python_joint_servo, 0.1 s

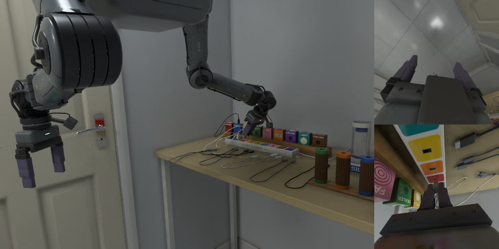R joints 27 19 121 70 9 -86 -123, 154 -701 70, 58 -7 -82, 12 99 0, 15. L joints -49 5 -6 134 15 -85 23, 160 241 143, 0 0 -100, 50 -87 0, 94. Torso joints 669. Base. Camera -570 451 375, 69 -70 -18, -72 -70 -6
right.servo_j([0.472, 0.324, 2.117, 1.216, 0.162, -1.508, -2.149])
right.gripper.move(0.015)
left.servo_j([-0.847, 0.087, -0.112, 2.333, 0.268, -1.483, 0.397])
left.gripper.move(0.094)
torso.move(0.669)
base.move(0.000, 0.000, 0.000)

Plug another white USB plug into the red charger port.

right.servo_j([0.470, 0.324, 2.117, 1.212, 0.161, -1.499, -2.148])
right.gripper.move(0.000)
left.servo_j([-0.846, 0.089, -0.114, 2.332, 0.269, -1.483, 0.399])
